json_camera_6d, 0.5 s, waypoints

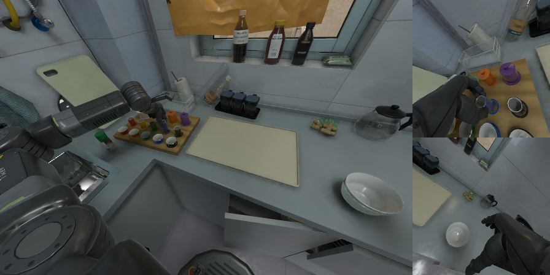R 429 61 200, 8 71 70, 52 -63 58, 96, tips 15 -12 123, 21 106 124, 4 106 125, -13 107 122, -28 104 102. L -206 -69 653, 10 70 70, 15 69 -71, 24, tips 15 -28 124, 24 -67 125, 6 -68 125, -10 -43 56, -22 -42 51. Base. Head 32 37. Camera 1273, -8 -71 -70
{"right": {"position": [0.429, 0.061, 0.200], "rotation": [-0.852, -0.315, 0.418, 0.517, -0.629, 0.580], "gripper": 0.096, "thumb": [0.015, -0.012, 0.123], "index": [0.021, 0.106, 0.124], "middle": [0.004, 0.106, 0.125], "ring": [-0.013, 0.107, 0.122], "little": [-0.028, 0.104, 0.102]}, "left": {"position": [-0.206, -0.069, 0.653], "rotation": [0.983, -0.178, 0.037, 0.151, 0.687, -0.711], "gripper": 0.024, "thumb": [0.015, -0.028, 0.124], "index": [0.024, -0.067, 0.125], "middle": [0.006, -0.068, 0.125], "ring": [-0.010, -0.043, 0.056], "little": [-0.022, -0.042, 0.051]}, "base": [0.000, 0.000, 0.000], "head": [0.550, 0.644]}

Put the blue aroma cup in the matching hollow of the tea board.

{"right": {"position": [0.429, 0.061, 0.200], "rotation": [-0.852, -0.315, 0.418, 0.517, -0.630, 0.579], "gripper": 0.096, "thumb": [0.015, -0.012, 0.123], "index": [0.021, 0.106, 0.124], "middle": [0.004, 0.106, 0.125], "ring": [-0.013, 0.107, 0.122], "little": [-0.028, 0.104, 0.102]}, "left": {"position": [-0.203, -0.067, 0.653], "rotation": [0.985, -0.169, 0.028, 0.139, 0.690, -0.711], "gripper": 0.010, "thumb": [0.016, -0.038, 0.122], "index": [0.023, -0.063, 0.124], "middle": [0.006, -0.063, 0.124], "ring": [-0.010, -0.043, 0.056], "little": [-0.021, -0.041, 0.052]}, "base": [0.000, 0.000, 0.000], "head": [0.549, 0.644]}
